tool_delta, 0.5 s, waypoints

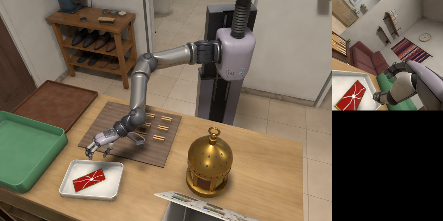R -270 761 531, -47 85 -26, -74 -53 -41, 45, tips 12 11 105, 20 68 105, 5 68 105, -8 34 56. Base. Camera 893, -2 71 71, 100 3 0

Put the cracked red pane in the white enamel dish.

done
